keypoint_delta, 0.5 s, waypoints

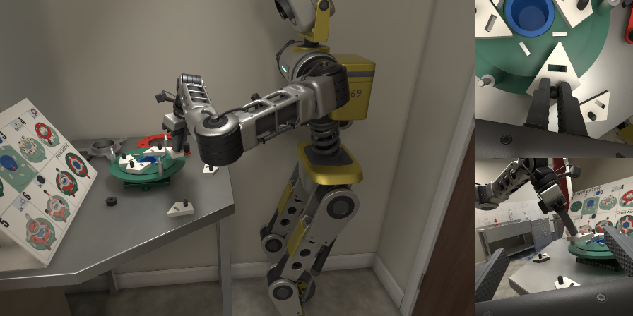R -11 376 1064, -58 -25 -78, -80 -5 60, 110. L -184 398 895, -27 94 23, 64 0 77, 10. Base. Camera 514, 0 44 90, 100 1 0

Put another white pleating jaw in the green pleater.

R500500500 L468513533486500485503500498 B500500500
